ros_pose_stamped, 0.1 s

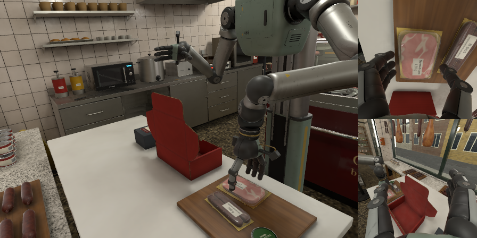R 496 -103 1290, 58 81 -7, 81 -56 16, 126, tips 0 -75 145, 23 74 147, 0 74 147, -23 74 147. L 474 342 918, 9 -2 -100, 96 25 8, 97, tips 0 59 145, 23 -56 146, 0 -56 146, -23 -56 146. Base. Camera 886 822 1354, -37 -87 -33, -91 41 -8
right_pose: {position: {x: 0.4960, y: -0.1028, z: 1.2898}, orientation: {x: -0.621, y: -0.387, z: -0.629, w: 0.262}}
right_gripper: {position: 0.1261}
right_thumb: {thumb_x: 0.0000, thumb_y: -0.0753, thumb_z: 0.1451}
right_index: {index_x: 0.0230, index_y: 0.0736, index_z: 0.1467}
right_middle: {middle_x: 0.0000, middle_y: 0.0736, middle_z: 0.1467}
right_ring: {ring_x: -0.0230, ring_y: 0.0736, ring_z: 0.1467}
left_pose: {position: {x: 0.4744, y: 0.3425, z: 0.9175}, orientation: {x: 0.611, y: 0.790, z: 0.021, w: 0.039}}
left_gripper: {position: 0.0973}
left_thumb: {thumb_x: 0.0000, thumb_y: 0.0594, thumb_z: 0.1450}
left_index: {index_x: 0.0230, index_y: -0.0557, index_z: 0.1461}
left_middle: {middle_x: 0.0000, middle_y: -0.0557, middle_z: 0.1461}
left_ring: {ring_x: -0.0230, ring_y: -0.0557, ring_z: 0.1461}
base: {forward: 0.0000, left: 0.0000, turn_left: 0.000}

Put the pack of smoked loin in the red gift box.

right_pose: {position: {x: 0.4954, y: -0.1029, z: 1.2898}, orientation: {x: -0.621, y: -0.388, z: -0.629, w: 0.262}}
left_pose: {position: {x: 0.4764, y: 0.3453, z: 0.8973}, orientation: {x: 0.611, y: 0.791, z: -0.014, w: 0.018}}
left_gripper: {position: 0.0967}
left_thumb: {thumb_x: 0.0000, thumb_y: 0.0604, thumb_z: 0.1450}
left_index: {index_x: 0.0230, index_y: -0.0548, index_z: 0.1462}
left_middle: {middle_x: 0.0000, middle_y: -0.0547, middle_z: 0.1462}
left_ring: {ring_x: -0.0230, ring_y: -0.0547, ring_z: 0.1462}
